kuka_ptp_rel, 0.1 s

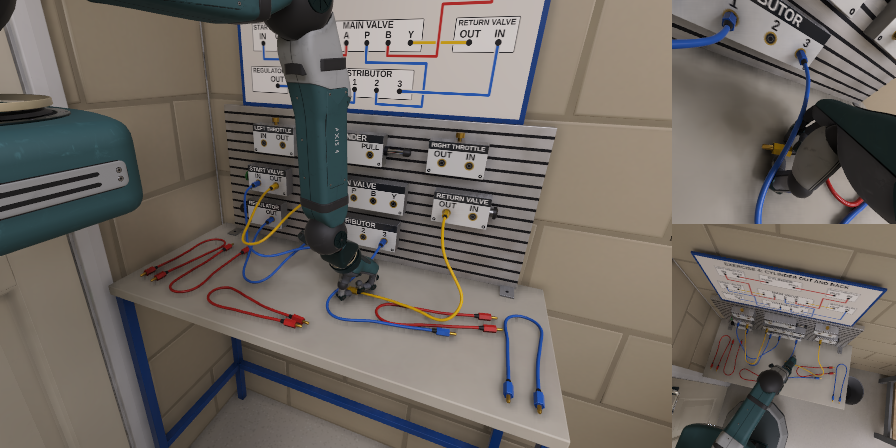R joints 16 81 95 -34 16, 571 -118 -4, 8 15 -99, 88 -47 0, 13, tips 17 27 106, 17 67 107, 6 44 74. Torso joints 787. Camera -61 -391 466, 82 42 -39, 47 -88 2

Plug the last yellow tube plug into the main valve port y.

PTP_REL {A1 -0.09, A2 -0.03, A3 -0.02, A4 0.06, A5 0.07}
GRIP(12.0)
SET_thumb({thumb_x 0.0, thumb_y 2.1, thumb_z 0.1})
SET_index({index_x 0.5, index_y -2.9, index_z 0.1})
